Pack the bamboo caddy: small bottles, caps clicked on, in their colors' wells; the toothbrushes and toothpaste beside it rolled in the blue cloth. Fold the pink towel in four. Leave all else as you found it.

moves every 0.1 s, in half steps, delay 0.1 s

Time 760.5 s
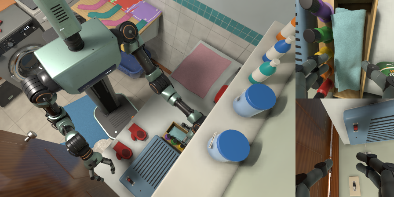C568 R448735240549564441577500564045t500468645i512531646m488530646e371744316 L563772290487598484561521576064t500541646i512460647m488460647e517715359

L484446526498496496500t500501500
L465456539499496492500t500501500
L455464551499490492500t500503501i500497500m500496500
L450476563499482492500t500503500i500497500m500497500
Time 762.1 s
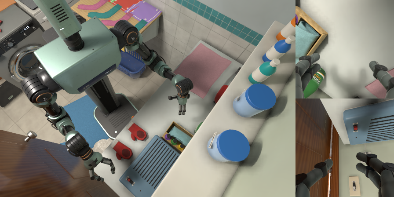C568 R448735240549564441577500564045t500468645i512531646m488530646e371744316 L555760343508599489495512599098t500558646i512443647m488443647e511737408

L529504568503466503500t500505500i500494500m500495500
L529506568503464503500
L529506568502464504500t500505500i500495500m500495500
L530506567502466504500
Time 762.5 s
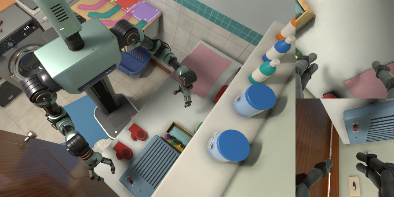C568 R449735240549564441577500564045t500468645i512531646m488530646e371744316 L561761357508599493469509595109t500564646i512437647m488438647e520727427

L533508569503466505500t500505500i500495500m500495500
L533508569502466507500
L532510568502466507500t500504500i500495500m500495500
L533512569503466505500t500503500
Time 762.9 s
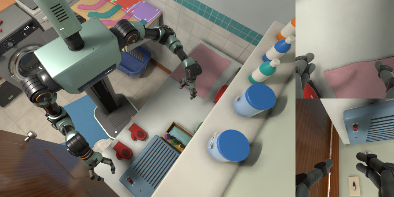C568 R449735240549564441577500564045t500468645i512531646m488530646e371744316 L569764372505600497446506584120t500569646i512432647m488432647e527712442

L533512567502468504500t500504500i500497500m500496500
L529510558502470504500
L526508547502476504500t500502500i500498500m500498500
L517506535502482504500t500501500
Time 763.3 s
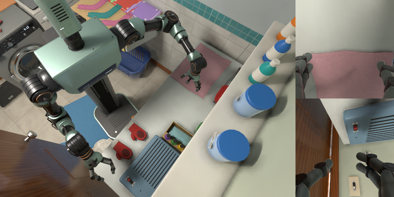C568 R449734240549564441577500564045t500468645i512531646m488530646e371744316 L576767386502600499427502569126t500573646i512428647m488428647e532694451

L511502525500488503500
hold
hold
hold
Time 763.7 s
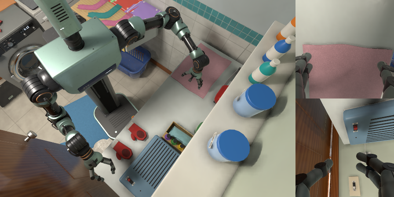C568 R449735240549564441577500564045t500468645i512531646m488530646e371744316 L578768389500600499423500563126t500574646i512427647m488427647e534689452

L497498500
hold
L497506503
L498514506
L498522509
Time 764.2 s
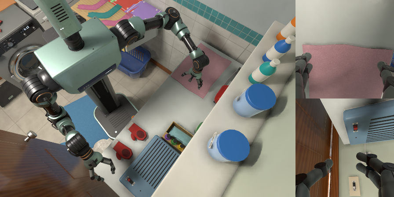C568 R449735240549564441577500564045t500468645i512531646m488530646e371744316 L578768390500600500423500563126t500574646i512427647m488427647e533690452

L497528510501500498500
L498532512
L498534509
L498534506
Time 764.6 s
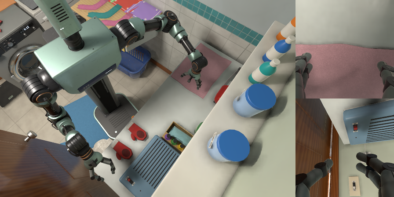C568 R449735240549564441577500564045t500468645i512531646m488530646e371744316 L579775392500600500423500564126t500574646i512427647m488427647e530696452

L498534506
L498530506
L499526504
L497520503
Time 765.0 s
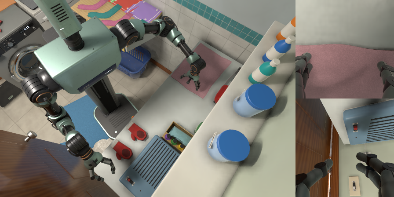C568 R449735240549564441577500564045t500468645i512531646m488530646e371744316 L579782393500600500423500564126t500574646i512427647m488427647e527704450

L496514502
L497506500
hold
hold
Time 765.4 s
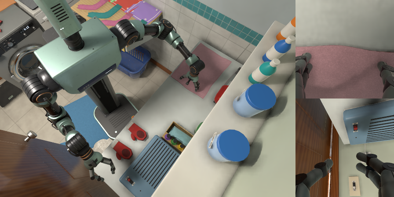C568 R449735240549564441577500564045t500468645i512531646m488530646e371744316 L579786393500600500423500564126t500574646i512427647m488427647e525708449

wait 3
L497496500498502499500
hold
L497498500500500500500
hold
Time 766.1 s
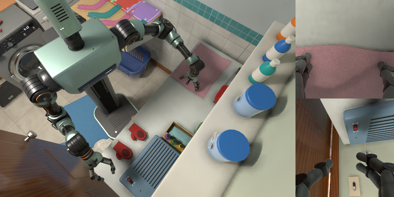C568 R449735240549564441577500564045t500468645i512531646m488530646e371744316 L579786393501600500423501564126t500574646i512427647m488427647e525707450

hold
hold
L497500500
L497504500
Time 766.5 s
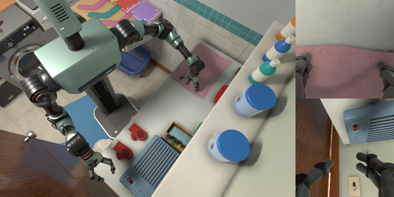C568 R449735240549564441577500564045t500468645i512531646m488530646e371744316 L579786393501600500423501564126t500574646i512427647m488427647e525707449

L499506502
L499504502
L497504500
L496504499
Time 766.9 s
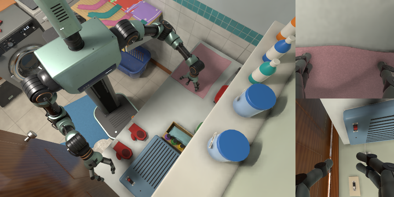C568 R449735240549564441577500564045t500468645i512531646m488530646e371744316 L579788393501600500423501564126t500574646i512427647m488427647e525709449

L497504500
L497502500
hold
L497498500
hold
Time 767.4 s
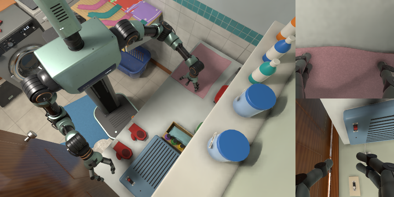C568 R448735240549564441577500564045t500468645i512531646m488530646e371744316 L579788393501600500423501564126t500574646i512427647m488427647e524710448

Lm500500499
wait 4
L494500495m500500501
L489500488
L486500483
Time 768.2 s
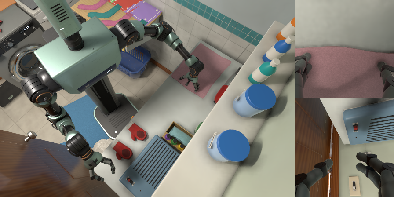C568 R449735240549564441577500564045t500468645i512531646m488530646e371744316 L578789393501600500423501564126t500574645i512427647m488426646e524710448

L483500480i500501499m500501500
L480502478
L480502478
L480502478
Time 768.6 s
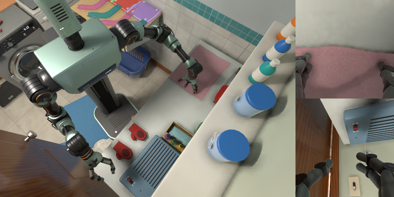C568 R449735240549564441577500564045t500468645i512531646m488530646e371744316 L575789389501600500423501564126t500575645i512428646m488427647e523713446

L480502478
L480502478i500500501
L481502476
L478502476t500498500i500500501
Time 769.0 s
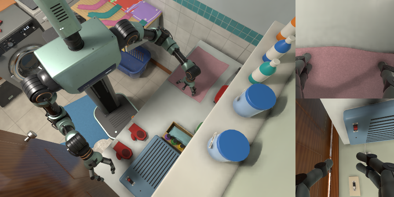C568 R448735240549564441577500564045t500468645i512531646m488530646e371744316 L572789384501600500423501564126t500575645i512427646m488427646e521717444

L478502476t500498501m500501501
L480502478
L480502478
L480502478i500501501
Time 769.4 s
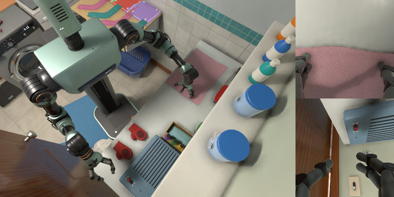C568 R448735240549564441577500564045t500468645i512531646m488530646e371744316 L568789380501600500423501564126t500574645i512426646m488426647e518721441

L480502478
L480502478
L480502478
L481502476m500502500
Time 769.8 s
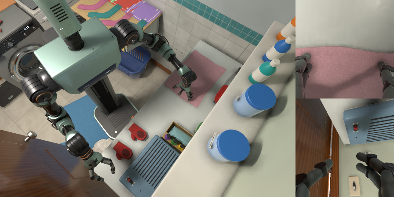C568 R448735240549564441577500564045t500468645i512531646m488530646e371744316 L564789375501600500423501564126t500574646i512427647m488427647e516725438

L481502476
L480502478
L478502479
L480502478t500498500i500501500
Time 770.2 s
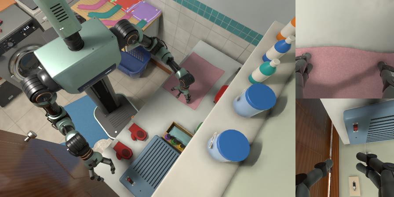C568 R448735240549564441577500564045t500468645i512531646m488530646e371744316 L561789370501600500423501564126t500574646i512427647m488428647e513729434

L480502478
L480502478m500500501
L480502478
L480502478i500501500
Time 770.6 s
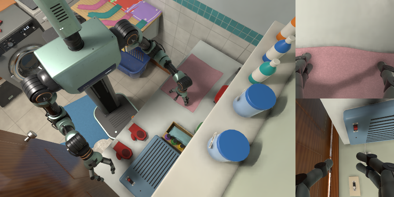C568 R448735240549564441577500564045t500468645i512531646m488530646e371744316 L557789365501600500423501564126t500574645i512427647m488428647e509733430

L480502478t500499501m500501500
L480502478
L480502478
L481502476t500499501
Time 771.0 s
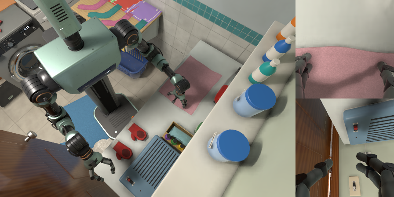C568 R448735240549564441577500564045t500468645i512531646m488530646e371744316 L553789361501600500423501564126t500574645i512427647m488427647e506736425

L481502476
L480504478
L480502478
L480502478
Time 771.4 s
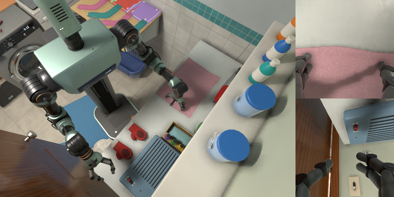C568 R448735240549564441577500564045t500468645i512531646m488530646e371744316 L550789356501600500423501564126t500575646i512427646m488427647e502739419

L481504479
L483502480t500498500
L484502484
L489504488
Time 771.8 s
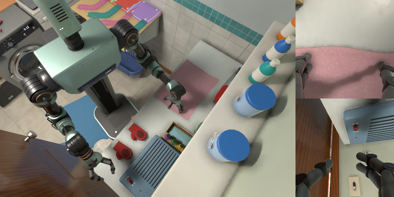C568 R448735240549564441577500564045t500468645i512531646m488530646e371744316 L546789351501600500423501564126t500574646i512427646m488427647e498741414

L491502492
hold
Li500500501
hold
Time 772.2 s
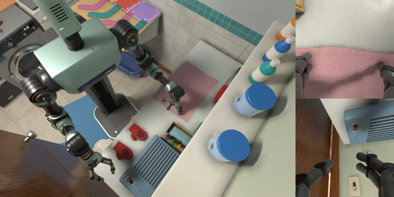C568 R448735240549564441577500564045t500468645i512531646m488530646e371744316 L545789349501600500423501564126t500574645i512427646m488427647e496742412

Lt500499501
hold
L496498502
L492482506
L488468508t500497500i500504499m500503500
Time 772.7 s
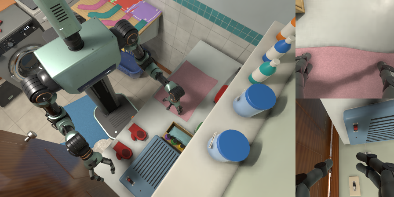C568 R448735240549564441577500564045t500468645i512531646m488530646e371744316 L544788349501600500423501564126t500573646i512427647m488427647e496742412

L485470511t500493502i500506501m500506502
L486486514t500488503i500509502m500510503
L486494514t500499499i500501499m500503499
L484496513t500502500i500500499m500500499
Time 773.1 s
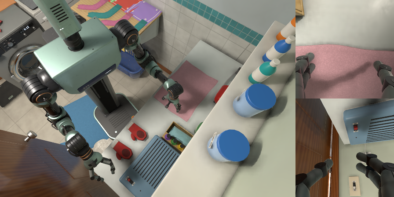C568 R448735240549564441577500564045t500468645i512531646m488530646e371744316 L542783352501600500423501564114t500565648i512434648m488434649e496742415

L485496511t500496500i500504500m500503500
L488496511t500499498i500503499m500502499
L488496511t500495498
L487496510t500496498i500506499m500506499
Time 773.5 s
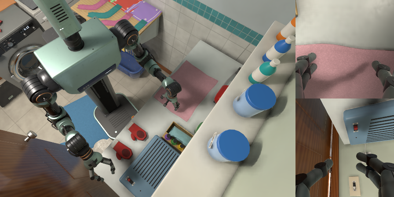C568 R448735240549564441577500564045t500468645i512531646m488530646e371744316 L539783354501600500423501564110t500564647i512437647m488437648e495742418

L487496510t500498499i500503499m500503499
L488498511t500494500i500504500m500504500
L488498511i500505500m500504500
L488498511t500493500i500505500m500505500
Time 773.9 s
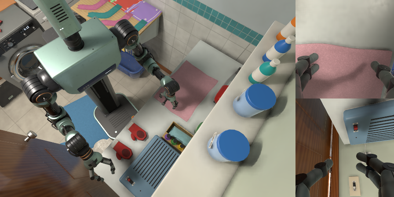C568 R448735240549564441577500564045t500468645i512531646m488530646e371744316 L536783356501600500423501564101t500559646i512441647m488441647e493742421

L488498511t500493500i500505500m500505500
L487498510t500492500i500505500m500509500
L485498511t500493500i500505500m500505500
L485498511t500494500i500509500m500509500
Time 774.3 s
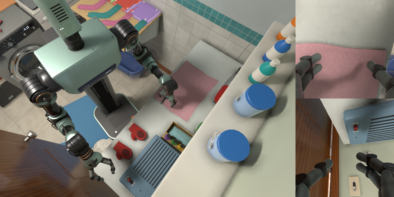C568 R448735240549564441577500564045t500468645i512531646m488530646e371744316 L534782358501600500423501564086t500551646i512447647m488448647e492741423

L484500513t500494500i500505500m500505500
L484500513t500494500i500509500m500505500
L487500513t500494500i500505500m500505500
L484500513t500494500i500505500m500505500
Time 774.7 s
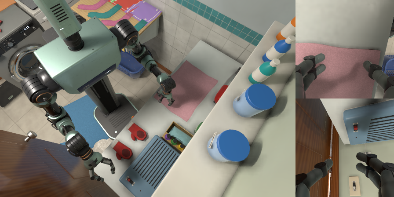C568 R448735240549564441577500564045t500468645i512531646m488530646e371744316 L531783360501600500423501564072t500544646i512455647m488454647e490741426

L484500513t500494500i500505500m500505500
L484502513i500505500m500509500
L484502513t500495500i500505500m500505500
L484502513t500495500i500509500m500509500
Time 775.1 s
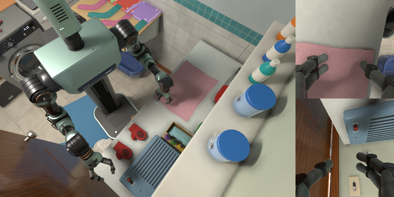C568 R448735240549564441577500564045t500468645i512531646m488530646e371744316 L528783363501600500423501564060t500538646i512460647m488462647e488740430

L483504514t500495500i500505500m500505500
L484504513t500495500i500505500m500505500
L486502514t500495500i500505500m500505500
L488502511t500495500i500505500m500505500
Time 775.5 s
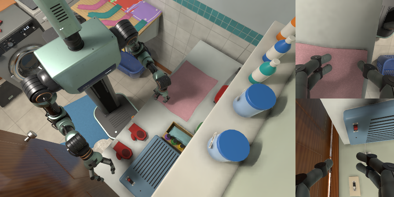C568 R448735240549564441577500564045t500468645i512531646m488530646e371744316 L525784366501600500423501564048t500532646i512467647m488468647e485739433

L490502509t500495500i500505500m500505500
L492500506t500499500i500502500m500501500
L495500503t500493498i500505499m500505499
Lt500499500i500503500m500502500
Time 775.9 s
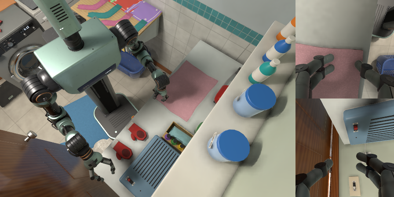C568 R448735240549564441577500564045t500468645i512531646m488530646e371744316 L523785367501600500423501564039t500528646i512471647m488472647e484739436

Lt500494499i500504499m500504499
Lt500502500i500501500m500500501
Lt500502500
hold
hold
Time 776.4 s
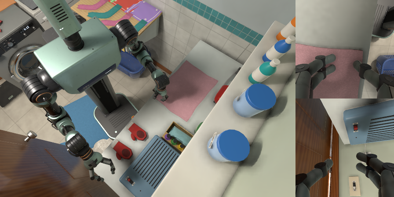C568 R448735240549564441577500564045t500468645i512531646m488530646e371744316 L523785367501600500423501564034t500526645i512474646m488474647e484739435

Lm500500499
L499500502
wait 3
L497500503
L496504505
L495508506
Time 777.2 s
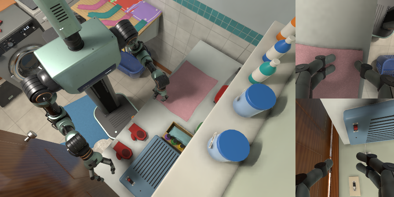C568 R448735240549564441577500564045t500468645i512531646m488530646e371744316 L523785367501600500423501564036t500527645i512474646m488474646e483739436

L493508505
L495508503
L496508502
L499510502
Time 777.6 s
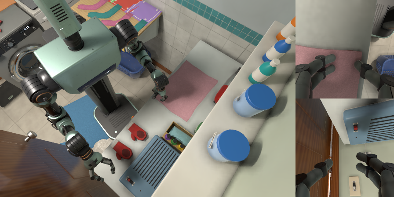C568 R448735240549564441577500564045t500468645i512531646m488530646e371744316 L522787368501600500423501564036t500527645i512474646m488474646e482739436

L499508502
L499508502
L499498502i500499501m500500501
Lt500500501
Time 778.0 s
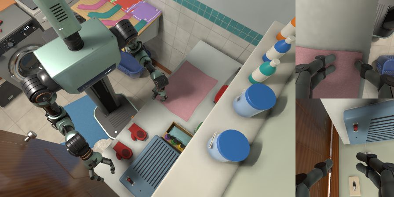C568 R448734240549564441577500564045t500468645i512531646m488530646e371744316 L522788368501600500423501564036t500527645i512474646m488474646e481739436

Lm500500501
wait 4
L499502502m500499500
Lt500497499i500501499m500502499
L500502500t500494498i500504499m500505499
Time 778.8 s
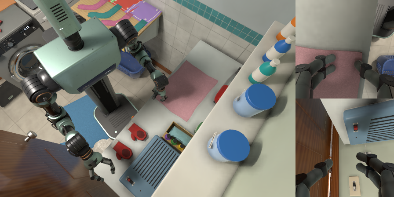C568 R448735240549564441577500564045t500468645i512531646m488530646e371744316 L522788368501600500423501564035t500527646i512474647m488474647e481739436

Lt500491497i500507498m500507498
Lt500491498i500507499m500508499
L499502502t500494499m500505499
Lt500498500i500502500
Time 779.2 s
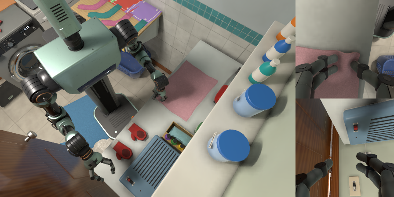C568 R448735240549564441577500564045t500468645i512531646m488530646e371744316 L522789368501600500423501564021t500518643i512480645m488480645e481739436

L497502503t500501501m500501500
Li500500501m500500501
Lt500503501i500499501
L499504502t500503501m500499501
hold
L500502503t500503501i500498501m500498501
L502502501500500503500t500503502
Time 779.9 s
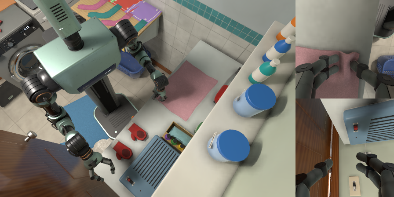C568 R448735240549564441577500564045t500468645i512531646m488530646e371744316 L522789368501600500423501564020t500519644i512481645m488481646e481739436

Lt500504502
L502504501t500500501i500499501m500500501
L502504501t500492498i500505499m500506499
Lt500484494i500511497m500512496
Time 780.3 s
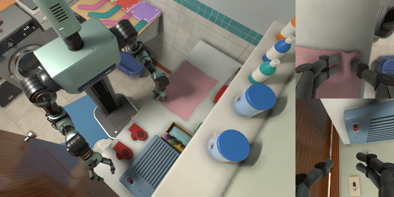C568 R448735240549564441577500564045t500468645i512531646m488530646e371744316 L522789367500600500423500564021t500520645i512482646m488482646e482739436

L501504498t500477489i500517494m500518493
L501502498t500481491i500516494m500516494
Lt500488495i500511497m500511497
L499500502t500487494i500511496m500511496
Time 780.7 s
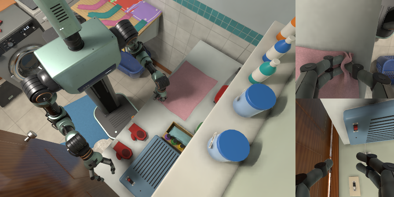C568 R449735240549564441577500564045t500468645i512531646m488530646e371744316 L523789367500600500423500564000t500508641i512491643m488491643e482739435

L500502500
Lt500488494i500510496m500511496
Lt500490495i500508497m500509497
Lt500486493i500511496m500512495
L502504501t500485493i500512496m500513495
L503504500t500484492i500513495
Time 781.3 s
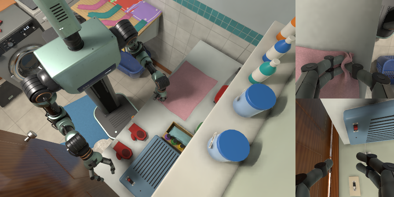C568 R448735240549564441577500564045t500468645i512531646m488530646e371744316 L523789367500600500423500564000t500508642i512491644m488492644e482739435

hold
L503502500m500513495
Lt500483491m500513494
L503504500
hold
